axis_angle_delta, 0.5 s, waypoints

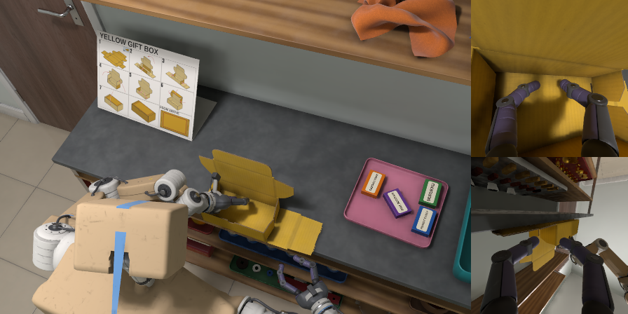R 316 -198 18, 59 80 -13, -81 59 -1, 33, tips 0 -25 146, 0 25 146. L 456 25 26, 60 -32 -73, 0 -92 40, 32, tips 0 25 146, 0 -23 146. Base. Camera -177 -414 1397, 47 31 -83, 40 -91 -11

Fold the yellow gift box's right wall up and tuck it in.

right position: 0.7 0.2 -3.1; rotation: 0.25 -0.07 -0.97 6.0; gripper: 3.4; thumb: 0.0 0.0 0.0
left position: 0.0 0.1 -0.9; rotation: -0.23 0.97 -0.05 0.6; gripper: 6.5; thumb: 0.0 0.0 0.0; index: 0.0 -3.3 0.2
base: 0.0 0.0 0.0
